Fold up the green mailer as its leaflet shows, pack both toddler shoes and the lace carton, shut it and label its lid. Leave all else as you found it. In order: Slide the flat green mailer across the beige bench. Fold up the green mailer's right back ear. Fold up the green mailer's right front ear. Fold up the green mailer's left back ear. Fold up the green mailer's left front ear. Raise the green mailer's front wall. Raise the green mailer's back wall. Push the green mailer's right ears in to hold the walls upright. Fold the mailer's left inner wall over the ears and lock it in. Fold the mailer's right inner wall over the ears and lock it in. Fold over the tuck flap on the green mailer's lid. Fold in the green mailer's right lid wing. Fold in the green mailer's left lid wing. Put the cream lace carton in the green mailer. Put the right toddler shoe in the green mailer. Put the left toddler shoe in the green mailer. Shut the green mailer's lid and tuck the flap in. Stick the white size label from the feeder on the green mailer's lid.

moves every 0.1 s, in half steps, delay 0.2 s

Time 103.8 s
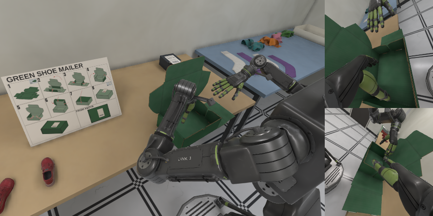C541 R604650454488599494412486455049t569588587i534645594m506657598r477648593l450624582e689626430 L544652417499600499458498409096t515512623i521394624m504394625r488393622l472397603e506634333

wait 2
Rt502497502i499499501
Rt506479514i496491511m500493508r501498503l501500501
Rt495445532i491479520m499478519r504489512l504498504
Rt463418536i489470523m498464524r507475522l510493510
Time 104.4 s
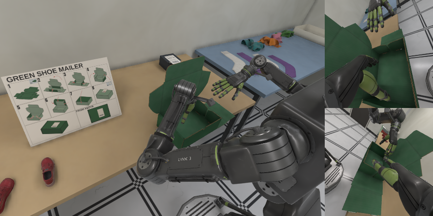C541 R604650454488599494412486455049t569587587i534645595m506657598r477648593l450624582e689626430 L544652417499600499458498409096t515512623i521394624m504394625r488393622l472397603e506634332

Rt443422523i491470518m498464518r508469522l515486516
Ri495480510m499474510r506477514l515486514
Rt474475497m500484503r504483508l511490509
Rm500491501r502490504
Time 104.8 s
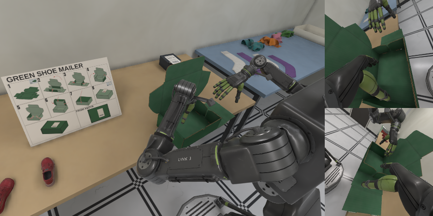C541 R604650454488599494412486455092t543512626i523615620m504623622r484625614l460617591e689626430 L544652417499600499458498409096t515512623i521394624m504394625r488393622l472397603e506634332

Rt497496499l503496503
Rl502497502
Rt501513501i502514494m500515496r498517492l497507494
Rt503522502i503514493m500519494r497518492l495505497
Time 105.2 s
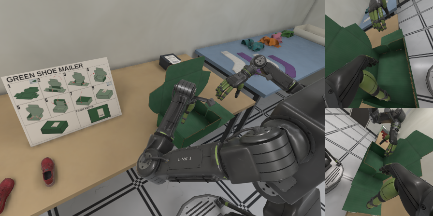C541 R604650454488599494412486455096t517488623i521606624m504607625r488608622l471607601e689626430 L544652417499600499458498409096t515512623i521394624m504394625r488393622l472397603e506634332

Rt504529502m501519493r497517491l495505497
Rt503526500i502507496m501518491r497516489l496505496
Ri501507496m500516491r498516488l498505496
Ri501507495m500513492r498514488l498505496
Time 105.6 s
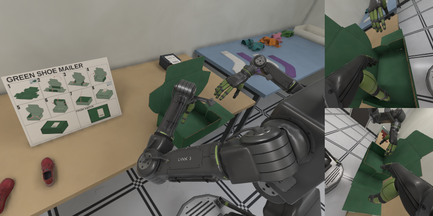C541 R604650454488599494412486455096t518508625i523617619m504624620r485625614l467610599e689626430 L544652417499600499458498409096t515512623i521394624m504394625r488393622l472397603e506634332

Ri501507495m500509495r499510491l498505495
Ri501507495m500506497l498505495
Rt500501500m500505497l499505495
Ri501507495m500505496l499505495
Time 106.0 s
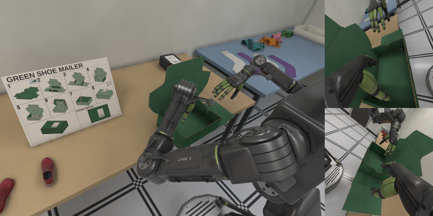C541 R604650454488599494412486455093t520525625i525623616m504641610r483642600l464615594e689626430 L544652417499600499458498409096t515512623i521394624m504394625r488393622l472397603e506634332

Ri501506495m500505496r500501499l499504495
Rt502500500i501506495m500505497l498504495
Rt504500500i500506494m500504497l498504495
Ri500506494m500503497
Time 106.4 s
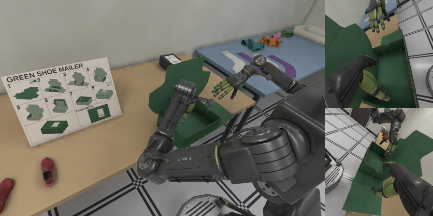C541 R604650454488599494412486455096t520525625i526631610m504648606r482645598l463620589e689626430 L544652417499600499458498409096t515512623i521394624m504394625r488393622l472397603e506634332

Ri500506494r500500499l499503496
Ri501506494
Ri501506494r500501498
Ri501505494r500503496
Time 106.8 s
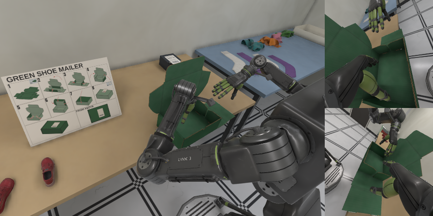C541 R604650454488599494412486455096t524525625i526637605m504653602r482646597l461624584e689626430 L544652417499600499458498409096t515512623i521394624m504394625r488393622l472397603e506634332

Ri500504495
Rt501499500i500504495
Rt500497501
Rt500496501
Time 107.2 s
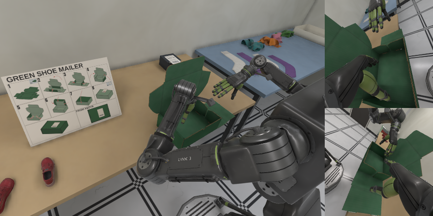C541 R604650454488599494412486455096t524525625i527642599m504653602r483645598l462624585e689626430 L544652417499600499458498409096t515512623i521394624m504394625r488393622l472397603e506634332

Rt499496501
Rt499498500
Rt499499500
R503502495 L499504496
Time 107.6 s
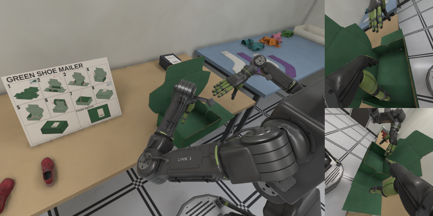C541 R604650454488599494412486455096t524521626i527645596m504653602r483645598l462624585e689626430 L544652417499600499458498409096t515512623i521394624m504394625r488393622l472397603e506634332

R522530486498506502500t500499500 L499540496
R543560477499514506500t501498501 L501578496
R558568467499524506500t500496501 L503596493500500500500
R565562462499530504500t499495501e590474429 L503596493
